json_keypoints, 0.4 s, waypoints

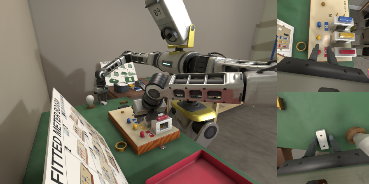R 461 -328 816, 0 0 -100, 82 57 0, 42. L 310 200 914, 3 -58 -81, -100 -6 1, 27. Base. Camera 462 669 1183, -26 -92 -29, -96 28 -2
{"right": {"points": [461.3, -327.8, 935.6, 436.0, -345.3, 815.5, 486.7, -309.8, 815.6]}, "left": {"points": [307.1, 269.9, 1011.4, 287.2, 198.8, 914.0, 333.7, 201.4, 913.8]}, "base": [0.0, 0.0, 0.000]}

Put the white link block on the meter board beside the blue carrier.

{"right": {"points": [461.3, -327.7, 935.5, 453.0, -333.4, 815.5, 469.6, -321.7, 815.6]}, "base": [-0.2, -0.1, 0.000]}
